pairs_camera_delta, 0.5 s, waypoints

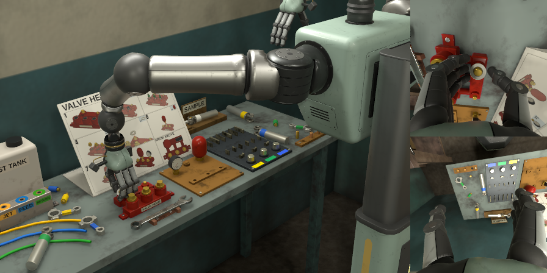R 299 -341 1789, 3 90 43, -77 30 -57, 126, tips 0 -75 145, 23 74 147, 0 74 147, -23 74 147. L -256 165 1600, 5 91 41, -70 -26 67, 35, tips 0 27 145, 23 -24 146, 0 -26 147, -23 -23 147. Base. Camera 873, -3 -90 -43

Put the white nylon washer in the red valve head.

R: position x=+0 y=+0 z=+0 rotation rx=+0.0 ry=+0.0 rz=+0.1 | L: position x=+0 y=-22 z=-10 grip=+2 thumb thumb_x=+0 thumb_y=+2 thumb_z=+0 index index_x=+0 index_y=-2 index_z=+1 middle middle_x=+0 middle_y=+0 middle_z=-1 ring ring_x=+0 ring_y=-3 ring_z=+1 | base forward=+0 left=+0 turn_left=+0.0
